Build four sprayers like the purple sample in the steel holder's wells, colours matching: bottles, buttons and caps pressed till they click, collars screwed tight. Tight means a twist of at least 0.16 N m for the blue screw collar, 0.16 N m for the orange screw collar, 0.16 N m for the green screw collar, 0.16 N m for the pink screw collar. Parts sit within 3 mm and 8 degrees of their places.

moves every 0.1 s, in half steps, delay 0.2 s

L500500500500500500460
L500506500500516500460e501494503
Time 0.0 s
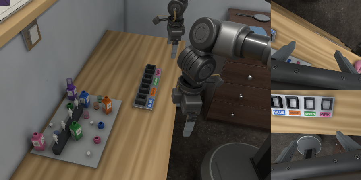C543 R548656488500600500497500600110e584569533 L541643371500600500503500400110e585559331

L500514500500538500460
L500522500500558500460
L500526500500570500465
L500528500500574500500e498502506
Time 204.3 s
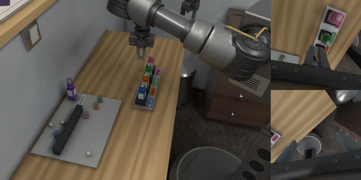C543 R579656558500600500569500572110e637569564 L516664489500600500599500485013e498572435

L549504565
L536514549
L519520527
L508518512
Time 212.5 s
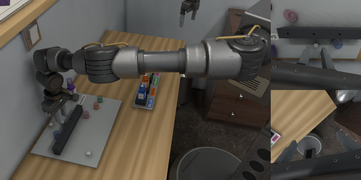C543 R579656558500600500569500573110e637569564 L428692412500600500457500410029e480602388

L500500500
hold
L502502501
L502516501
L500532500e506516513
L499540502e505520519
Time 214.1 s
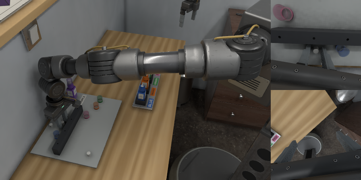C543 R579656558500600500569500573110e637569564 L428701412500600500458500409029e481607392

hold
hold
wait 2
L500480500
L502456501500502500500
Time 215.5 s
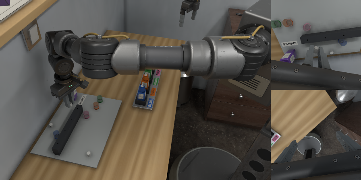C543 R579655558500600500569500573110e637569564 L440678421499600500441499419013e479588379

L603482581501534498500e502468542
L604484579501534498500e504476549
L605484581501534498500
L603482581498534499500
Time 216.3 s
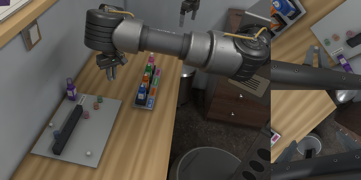C543 R579656558500600500569500573110e637569564 L481670453499600500410499455013e481578397

L602484578500532500500
L599484575500532500500e539488591
L591488569500530500500e543486586
L579492560501526498500e541492575
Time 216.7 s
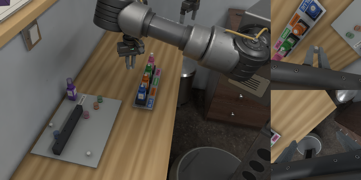C543 R579656558500600500569500573110e637569564 L504666471499600500402499479013e489573420

L562498549501520498500e534500559
L548504537500516500500e529500546
L530510523500510500500e520506532
L516512513500506500500
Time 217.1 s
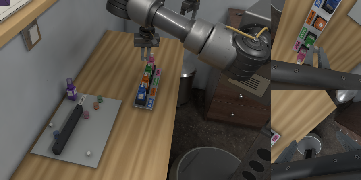C543 R579656558500600500569500573110e637569564 L518665482500600500400500495013e495572431

hold
hold
hold
L499514497
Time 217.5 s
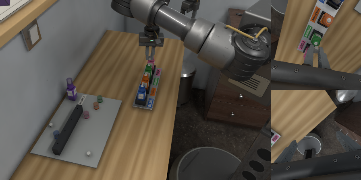C543 R579656558500600500569500573110e637569564 L523667485500600500400500500013e498573435

L498528499
L500532500
L500526500
L500522500
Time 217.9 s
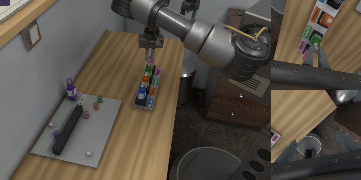C543 R579656558500600500569500573110e637569564 L522669485500600500400500500013e498575436

L500518500
hold
L500504500
hold
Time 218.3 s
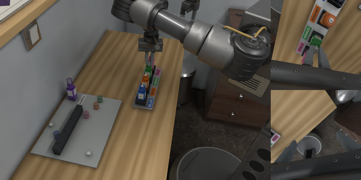C543 R579656558500600500569500573110e637569564 L522674485500600500400500500013e498579436

hold
L500510500
L500520500
L501524498
L499528497
L498528499
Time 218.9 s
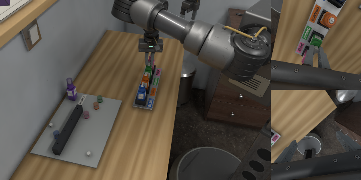C543 R579655558500600500569500573110e637569564 L522674485499600500400499500013e498579437

hold
L498512499
L498498499
L498496499
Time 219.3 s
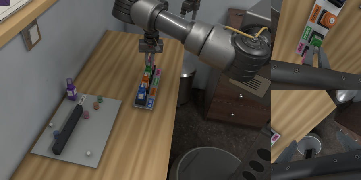C543 R580655557500600500569500573110e637569564 L522675485499600500400499500013e497580436

hold
hold
L500496500
hold
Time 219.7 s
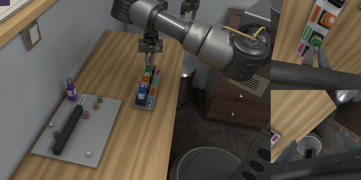C543 R579656558500600500569500572110e637569564 L522675485500600500400500500013e497580436

L500500500
hold
hold
hold
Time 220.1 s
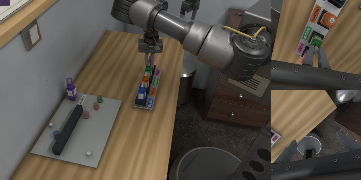C543 R579655558500600500569500573110e637569564 L522675485500600500400500500013e497580436

L500500500500500500516
hold
hold
hold
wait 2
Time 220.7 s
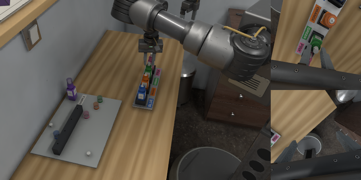C543 R579656558500600500569500573110e637569564 L522675485500600500400500500029e497580436

L501490498
L501468498
L497452492
L486454475500502500500
L473468450
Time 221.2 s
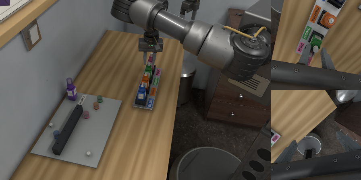C543 R579656558500600500569500573110e637569564 L522671485500600500400500500029e497576435

L454488421
L442504399e451496403
L436516386e452502390
L436520381e455508381
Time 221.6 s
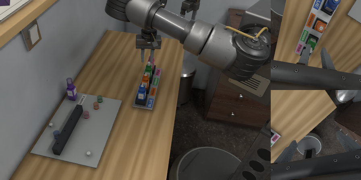C543 R579656558500600500569500573110e637569564 L517666476500600500400500501029e492573426

L436522381e463514377
L436524381
L436524381
L435524383
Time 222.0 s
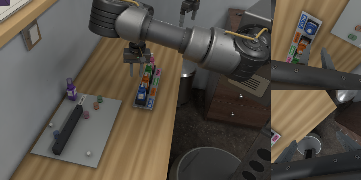C543 R579656558500600500569500573110e637569564 L503670450500600500400500501029e481576396

L435524383
L435524383e508516378
L435524383
L435522383
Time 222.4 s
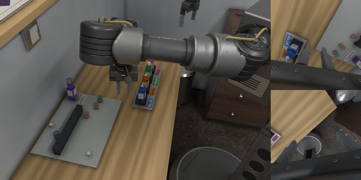C543 R579656558500600500569500573110e637569564 L490675427500600500400500501029e481580369

L435522383
L435524383
L437526384
L439528389
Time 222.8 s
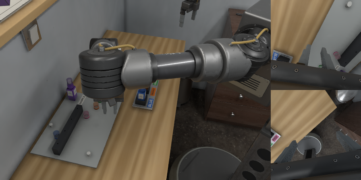C543 R579656558500600500569500573110e637569564 L478679406500600500400500501029e484583351

L443530400
L454534417
L466538439
L477538461
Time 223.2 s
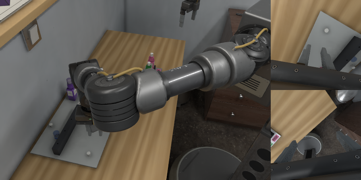C543 R579656558500600500569500573110e637569564 L466684384500600500400500501029e491588335

L487530480
L494520493
hold
hold
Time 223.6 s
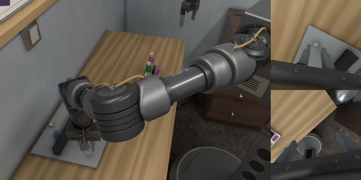C543 R579656558500600500569500573110e637569564 L460692374500600500400500501029e493591333

hold
hold
L502518501
L502536501
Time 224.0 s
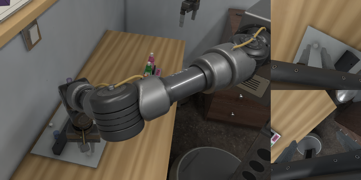C543 R579656558500600500569500573110e637569564 L460693374500600500400500501029e492591333

L503542499
L500534500
L500518500
L500506500
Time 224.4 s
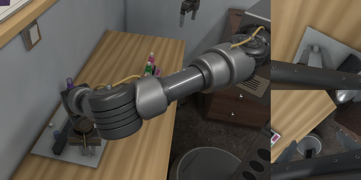C543 R579656558500600500569500573110e637569564 L461699374500600500400500501029e491593335

hold
hold
hold
L500500500500500500477
hold
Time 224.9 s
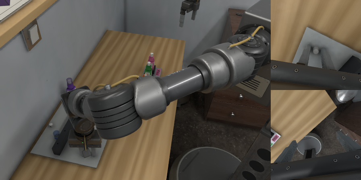C543 R579656558500600500569500573110e637569564 L461701374500600500400500501029e491594336

hold
hold
hold
hold
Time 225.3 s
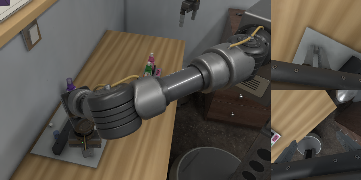C543 R579656558500600500569500573110e637569564 L460701374500600500400500501013e491594336

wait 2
L503476503
L507454509
L521438534
L540436561
L555440589
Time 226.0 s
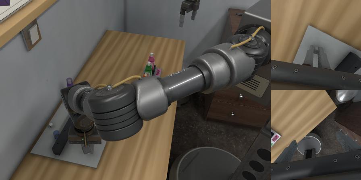C543 R579656558500600500569500573110e637569564 L461695376500600500400500501013e492593334

L564450603
L569458612
L569464612
L569468612
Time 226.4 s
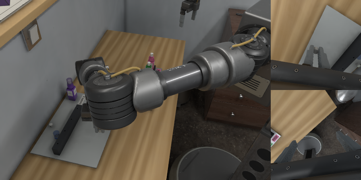C543 R579656558500600500569500572110e637569564 L473684393499600500400499501013e489589339

L570470610
L572468611e474476617
L573468613e481460628
L572468615e489452634
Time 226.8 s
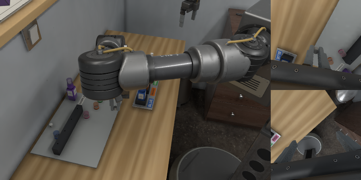C543 R579656558500600500569500573110e637569564 L488677419499600500400499501013e481585363

L571468613e500462634
L570468610e510470631
L568468609e518470626
L565474602e527462619
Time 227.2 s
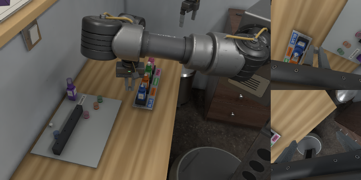C543 R579656558500600500569500573110e637569564 L501671439499600500400499501013e480579384

L558478590e533466606
L547486575e530476586
L536496560
L524504538
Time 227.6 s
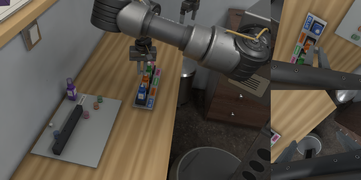C543 R579656558500600500569500573110e637569564 L514666460500600500400500501013e487571413

L513510520
L505508509
hold
hold
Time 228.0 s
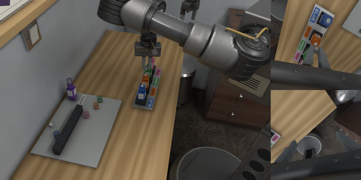C543 R579656558500600500569500573110e637569564 L518667466500600500400500501013e489572419

hold
L499514497
L498526499
L498530499
L500526500
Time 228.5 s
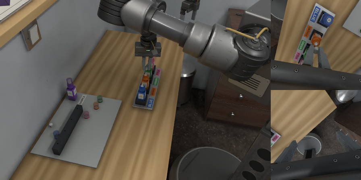C543 R579656558500600500569500573110e637569564 L518669466500600500400500501013e489574419

L502522501
L503520499
hold
L500504500
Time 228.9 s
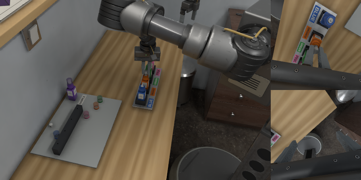C543 R579656558500600500569500573110e637569564 L518673466500600500400500501013e488577420

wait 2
L500510500
L500518500
L500524500
L500526500
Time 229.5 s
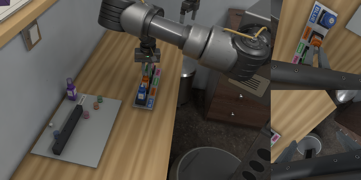C543 R579655558500600500569500573110e637569564 L518675466500600500400500501013e488578420

L500528500
L500526500
L500512500
L500498500
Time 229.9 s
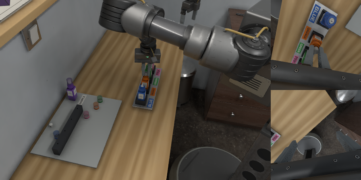C543 R580655557500600500569500573110e637569564 L518675466499600501400499501014e488579420

L500494500
hold
hold
L503498499
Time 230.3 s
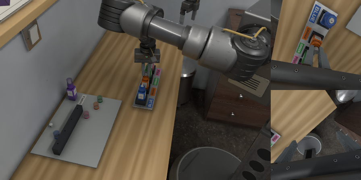C543 R579656558500600500569500572110e637569564 L518675466500600500400500501013e488579420

hold
hold
hold
hold
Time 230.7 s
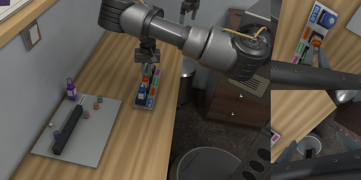C543 R579656558500600500569500572110e637569564 L518675466500600500400500501013e488579420

hold
hold
hold
L500500500500500500516
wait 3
L500500500
L500484500
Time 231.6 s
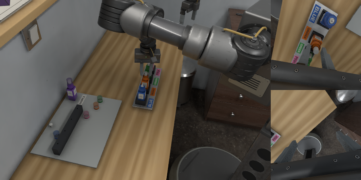C543 R579656558500600500569500573110e637569564 L518675466500600500400500501029e488579420

L500460500
L490450494500496500500
L474456483500488500500
L446476468504478500500
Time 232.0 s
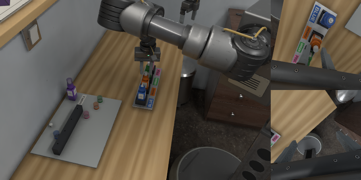C543 R579656558500600500569500573110e637569564 L518672466500600500400500501029e488576419

L417496454509468499500
L397514441511462500500e470512393
L386524435510458502500
L384528434509458504500
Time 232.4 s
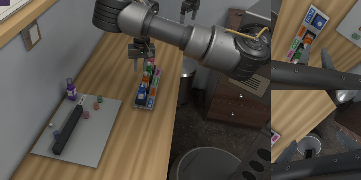C543 R579656558500600500569500572110e637569564 L508666460500600503401500487029e484574407

L382530433509458506500
L384530434510458506500
L384528434510456506500e498524413
L385530432510458506500e502524425
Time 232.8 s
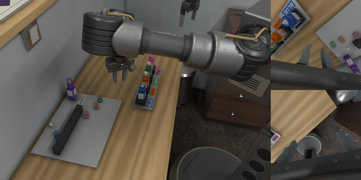C543 R579656558500600500569500573110e637569564 L485672447496600509409500459029e480579386

L382530433510458508500e505520435
L382530433507458509500
L384528434507456509500
L384528434507456509500
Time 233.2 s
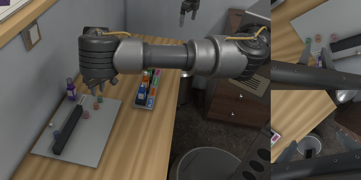C543 R579656558500600500569500573110e637569564 L458678432487598514427501431029e480585368

L383530431505458509500
L392530435502460505500e497520507
L406528445501464503500
L423528456499470502500
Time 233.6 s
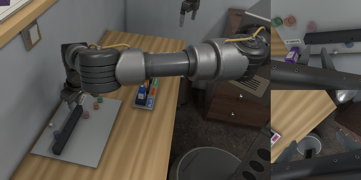C543 R579656558500600500569500573110e637569564 L438684420479597513448500415029e481589364

L440528467499476502500
L461524480500484500500
L478520489500490500500
L491514494500494500500
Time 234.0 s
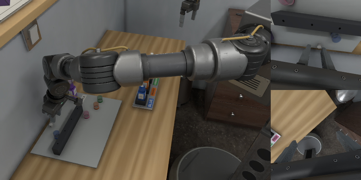C543 R579656558500600500569500573110e637569564 L420690409476597508469500405029e480595370

L498506499
hold
hold
hold
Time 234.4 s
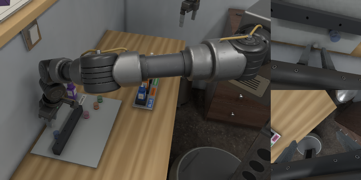C543 R579656558500600500569500573110e637569564 L418693408476597507473500404029e480596371

L493518501
L488534504
L490540504
L494534504
L500520500
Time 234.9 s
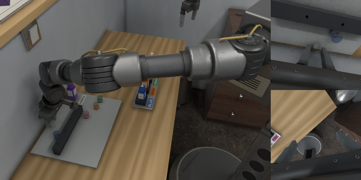C543 R579656558500600500569500573110e637569564 L417697409476597507473500404029e480600375

L503508499
hold
hold
hold
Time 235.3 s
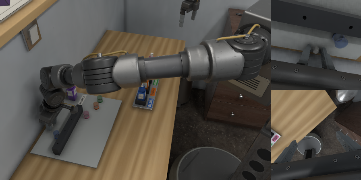C543 R579656558500600500569500573110e637569564 L417700409476597507473500404029e480602376

L499500502499500502477
hold
L500498500
hold
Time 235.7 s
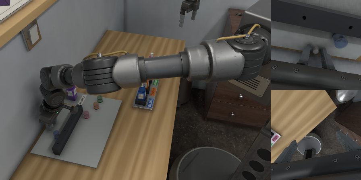C543 R579656558500600500569500573110e637569564 L416701409475597507473500404024e480602376

hold
hold
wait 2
L500476500
L504452501500502500500
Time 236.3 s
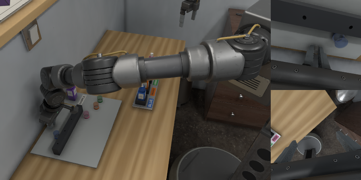C543 R579656558500600500569500573110e637569564 L416700409475597507473500404013e480602376

L517438507501510498500e499450471
L536440512501522498500
L569444528500540500500
L596452539500552500500
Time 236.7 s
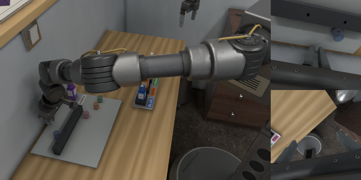C543 R579656558500600500569500573110e637569564 L417693409475597507470500405013e480597373

L617458547500560500500
L626462551501562498500e510470459
L630464552501564498500e508474469
L630466552501564498500e505476487
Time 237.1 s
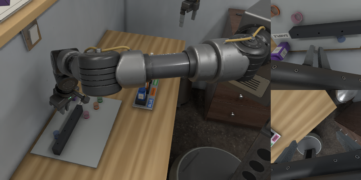C543 R579656558500600500569500573110e637569564 L438682418479596516437499422013e482587359

L630470552499564497500
L631470551498564499500
L631466551500566500500
L631468551501566498500
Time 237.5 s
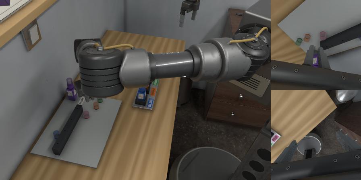C543 R579656558500600500569500573110e637569564 L460676426487597523413500452013e483584357

L631468551499564497500e492472546
L627470549499562497500
L616474545499556497500
L603480539501550498500
